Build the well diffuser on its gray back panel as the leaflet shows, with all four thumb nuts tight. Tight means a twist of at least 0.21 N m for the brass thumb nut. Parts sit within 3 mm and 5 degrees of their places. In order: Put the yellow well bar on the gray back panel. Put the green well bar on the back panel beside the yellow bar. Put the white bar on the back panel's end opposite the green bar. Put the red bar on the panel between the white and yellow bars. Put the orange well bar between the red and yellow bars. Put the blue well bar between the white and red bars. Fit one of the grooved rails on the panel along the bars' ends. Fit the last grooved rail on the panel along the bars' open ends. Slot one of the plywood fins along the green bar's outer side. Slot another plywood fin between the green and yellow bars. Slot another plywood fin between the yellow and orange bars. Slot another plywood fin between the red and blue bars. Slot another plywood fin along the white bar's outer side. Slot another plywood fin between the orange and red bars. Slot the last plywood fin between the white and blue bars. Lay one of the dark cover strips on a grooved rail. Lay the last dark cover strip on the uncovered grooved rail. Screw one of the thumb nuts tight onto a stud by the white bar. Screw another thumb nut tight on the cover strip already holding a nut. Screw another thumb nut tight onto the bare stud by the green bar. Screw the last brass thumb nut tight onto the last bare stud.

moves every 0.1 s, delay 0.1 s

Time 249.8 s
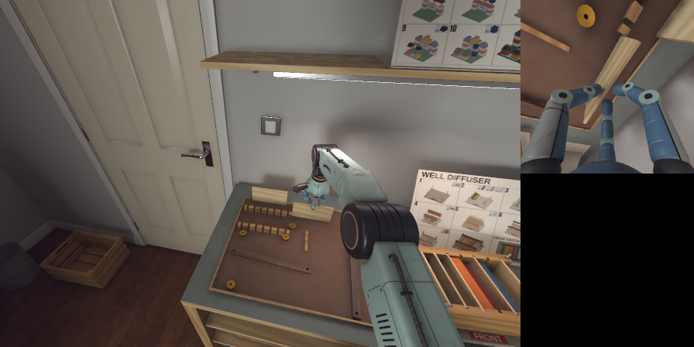C538 R557659401502599510522490597019t500482646i515509647m485509646e555582309

hold
R500501500
hold
hold
Rt500505500i495497499m504498500
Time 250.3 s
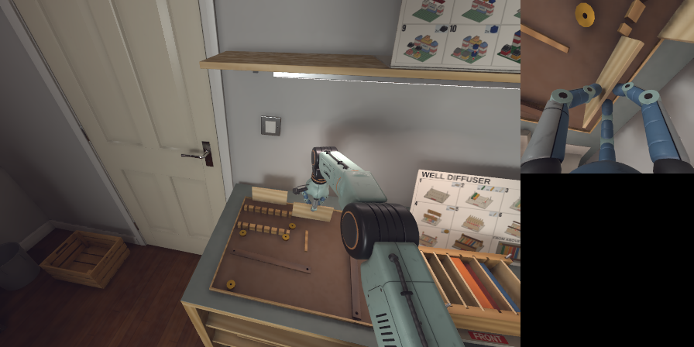C538 R556661401502599510522490597019t500482646i515509647m485509646e555582310

hold
Ri495497500m504498500
Rt500505500i496498500m504498500
Rt500499500i501500500m504497500
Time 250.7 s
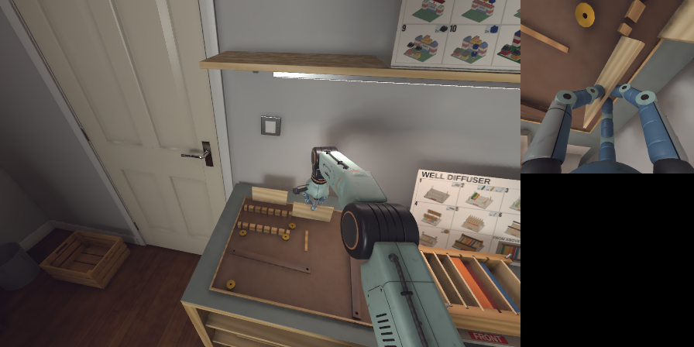C538 R556660401502599510522490597010t500486647i510506647m489507647e555582310

Rt500499500i501500500m504497500
Rm505497500
Rm505497500
Rt500502499i499499499m502498499
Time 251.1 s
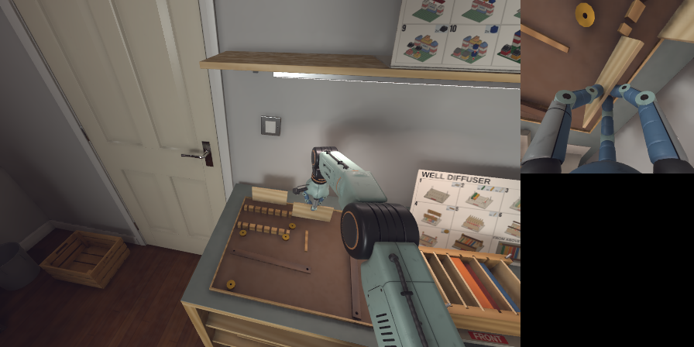C538 R557660401502599510522490597008t500485647i511506647m493505648e555582310

Rt500505498i495497497m505496496
Rt500508496i491495495m508494494
Rt500510496i489494495m510493493
R500499500i491495495m508494494
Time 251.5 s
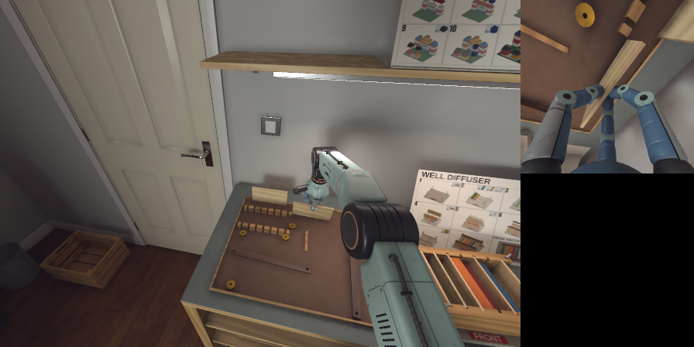C538 R556661401502599510522490597003t500487646i507505645m495504646e555582310

R500495500t500509496
R500491500
R500489500
R500486500
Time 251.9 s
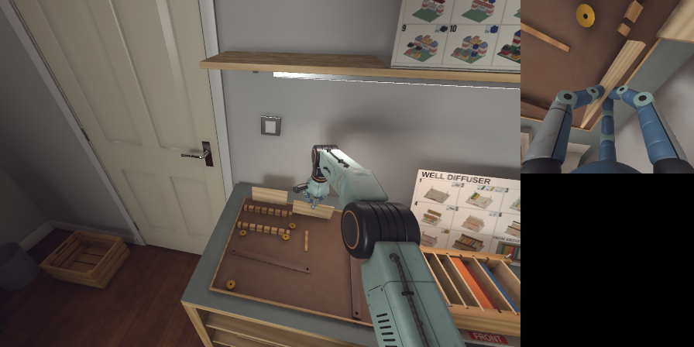C538 R557657401502599510522490597003t500487647i507505645m495504646e555581309

R500479499
R500473497
R500464495
R501457493
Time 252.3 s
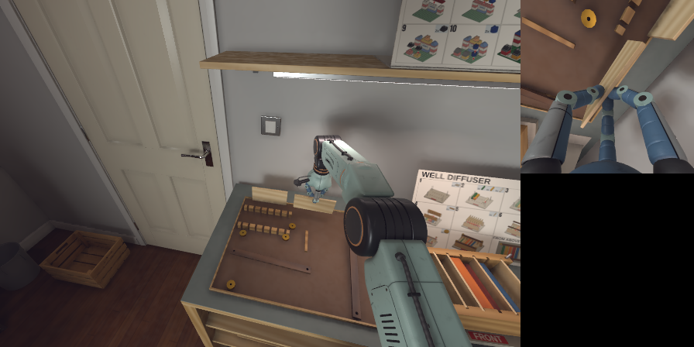C538 R557643400502599510522489597003t500487647i507505645m495504646e555575307

R509456487499504501500
R519460481499508501500
R529469474499512502500
R537480470499515502500
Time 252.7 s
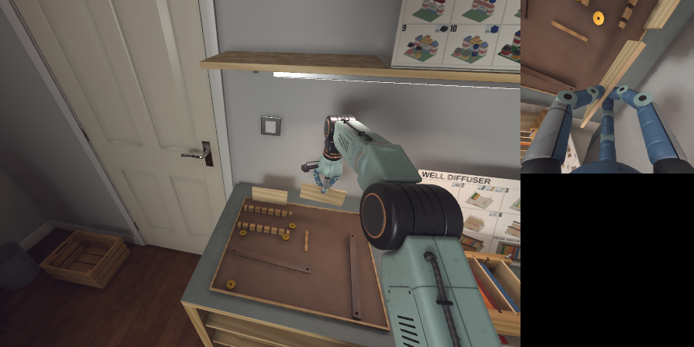C538 R564628392502600509533490594003t500487646i507505645m495504646e560560300

R540489469499516502500
R541494469498517503500
R542497469498518503500
R542500469498517502500
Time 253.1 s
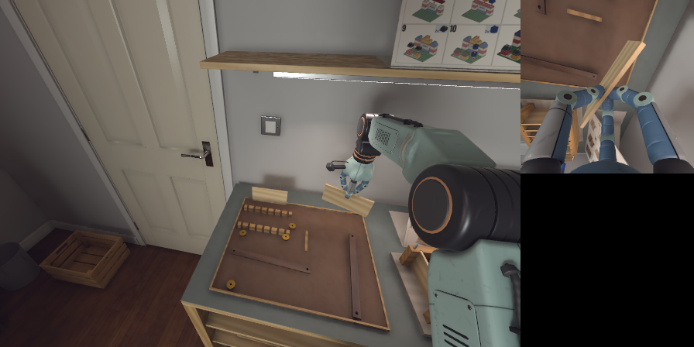C538 R585625377500600507559494580003t500487646i507505645m495504646e568547289

R542501469498517502500
R542501469499517502500
R543501469499518502500
R542501469498518502500
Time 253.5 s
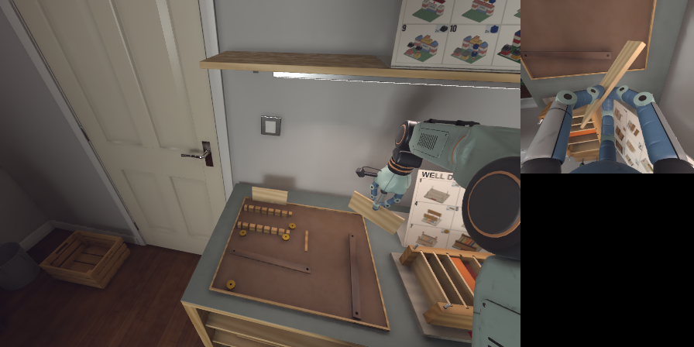C538 R604626363498600506579498562003t500487646i507505645m495504646e575540281

R542501469498517502500t500509495m508495495
R542501470498517501500
R543501470498518501500
R542501469498517502500
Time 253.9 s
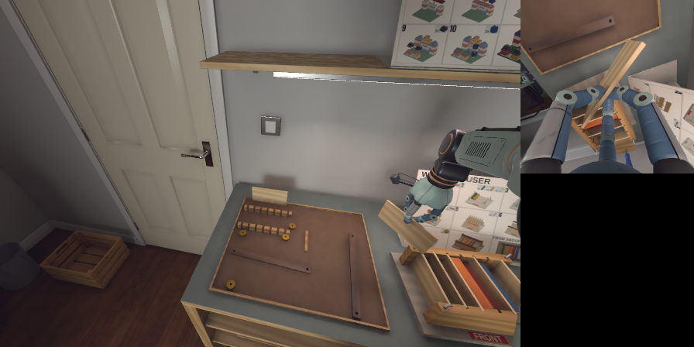C538 R623626349496600504592502538003t500487646i507505645m495505646e583538275

R542501469497517501500
R543501469497518501500
R543502469498518501500
R542503469498517501500
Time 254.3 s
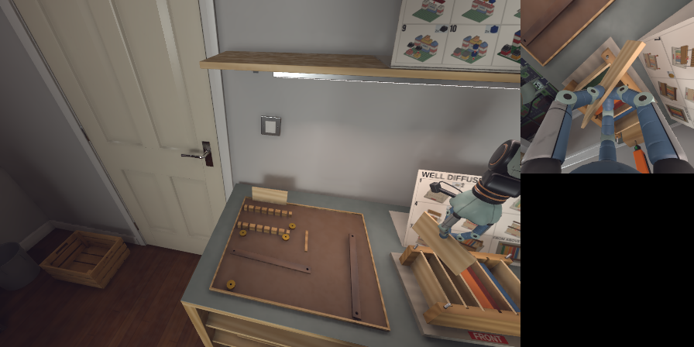C538 R642627335495600502599505512003t500487646i507505645m495505646e591538270

R540503471498516501500
R536504474498515501500
R530506478498513500500
R523507484498510500500
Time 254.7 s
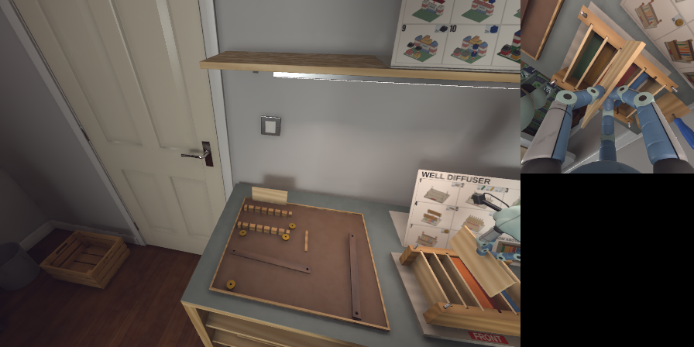C538 R655629326494600501600506492003t500487646i507505645m495505646e599541268

R514508490499506500500
R507508495
R502505498m507494496
hold
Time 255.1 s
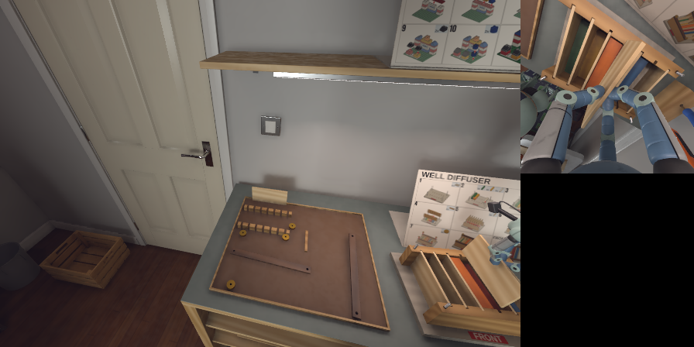C538 R660632323494600501599506487003t500487646i507505645m495505646e602542267

hold
hold
R500500500500501500500
hold
hold
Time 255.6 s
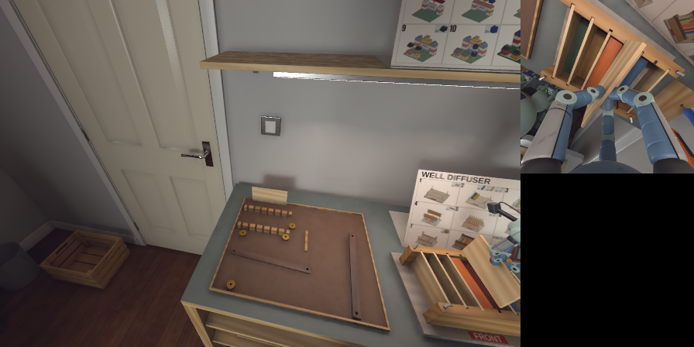C538 R660632323494600501599506486003t500487646i507505645m495505646e602542267

R500502499499499499500
R500505499499497497500
R500507499499497497500
R500507500
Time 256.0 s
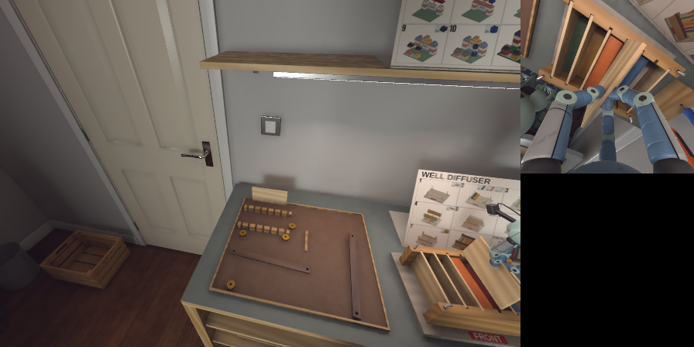C538 R660633322496600500599504489003t500487646i507505645m495505646e601542267

R500507500500500499500
R500506500500500499500
R500504500
R500504500
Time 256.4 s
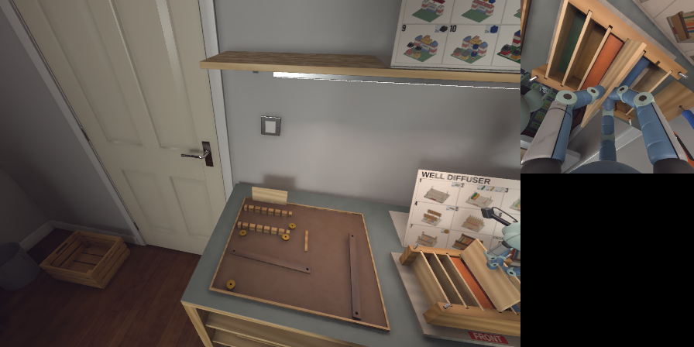C538 R660636322498600499599502489003t500487646i507505645m495505646e601542268

R500505500
R500504500
R500502500
hold
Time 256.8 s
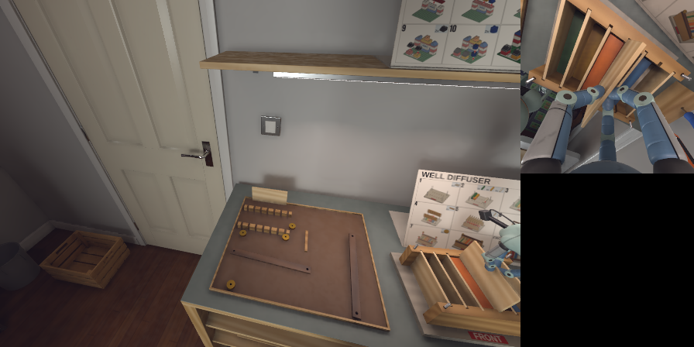C538 R660638322498600499599502489003t500487646i507505645m495505646e601543268

hold
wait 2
R500506500
R500513500
R500519500
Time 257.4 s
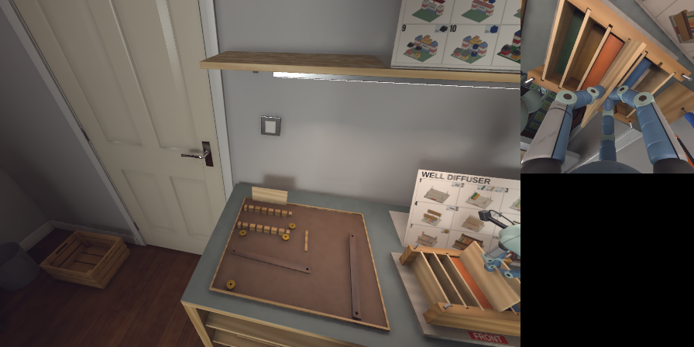C538 R660641322498600499599502489003t500487646i507505645m495505646e602544269

R500522500
R500522500
R500519500
R500514500
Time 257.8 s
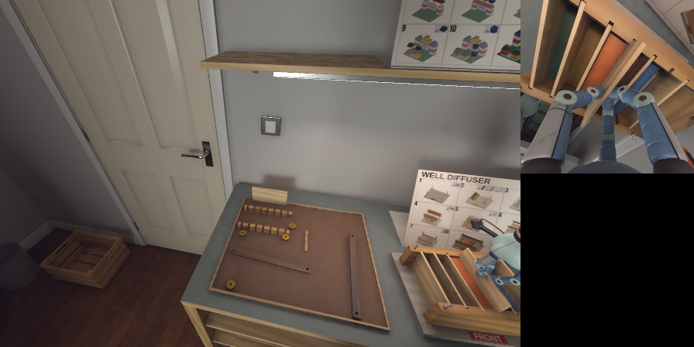C538 R660650322498600499599502489003t500487646i507505645m495505646e604547271

R500510500
R500507500
R500505500
R500503500
